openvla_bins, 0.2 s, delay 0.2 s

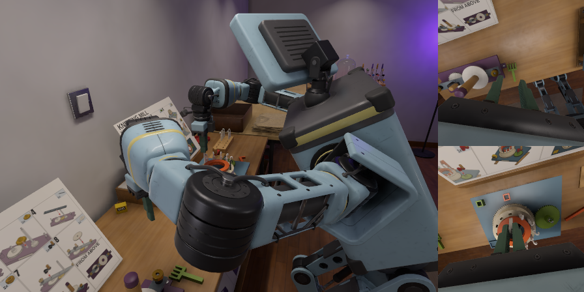R -58 10 1016, 3 91 41, 29 -40 87, 8. L -150 162 650, 5 91 41, 73 -31 61, 34. Base. Camera 620, -4 -91 -41

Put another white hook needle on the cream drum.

125 129 130 127 128 128 12 128 128 128 128 128 128 78 128 128 128
